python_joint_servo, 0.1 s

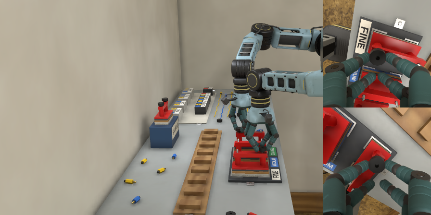R joints 100 -3 -109 81 -76 73 -48, 418 89 103, 0 0 -100, 62 -78 0, 21, tips 18 -19 131, 19 19 131, -19 12 129, -19 -12 129. L joints 60 82 -68 130 -98 86 63, 359 301 103, 0 0 -100, 96 27 0, 21, tips 19 19 131, 19 -18 131, -19 -9 129, -19 9 129. Torso joints 740. Base. Camera 393 1740 596, 19 -95 -24, -98 -18 -6
right.servo_j([1.754, -0.049, -1.902, 1.421, -1.331, 1.269, -0.837])
right.gripper.move(0.021)
right.move_thumb(0.018, -0.019, 0.131)
right.move_index(0.019, 0.019, 0.131)
right.move_middle(-0.019, 0.012, 0.129)
right.move_ring(-0.019, -0.012, 0.129)
left.servo_j([1.054, 1.437, -1.190, 2.271, -1.708, 1.509, 1.097])
left.gripper.move(0.021)
left.move_thumb(0.019, 0.019, 0.131)
left.move_index(0.019, -0.018, 0.131)
left.move_middle(-0.019, -0.009, 0.129)
left.move_ring(-0.019, 0.009, 0.129)
torso.move(0.740)
base.move(0.000, 0.000, 0.000)

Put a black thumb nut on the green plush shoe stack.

right.servo_j([1.783, -0.097, -1.932, 1.389, -1.280, 1.245, -0.213])
right.gripper.move(0.005)
right.move_thumb(0.018, -0.010, 0.128)
right.move_index(0.020, 0.006, 0.127)
right.move_middle(-0.019, 0.005, 0.127)
right.move_ring(-0.019, -0.005, 0.127)
left.servo_j([1.038, 1.478, -1.189, 2.314, -1.705, 1.492, 0.467])
left.gripper.move(0.006)
left.move_thumb(0.019, 0.016, 0.130)
left.move_index(0.018, -0.013, 0.130)
left.move_middle(-0.019, -0.013, 0.130)
left.move_ring(-0.019, 0.013, 0.130)
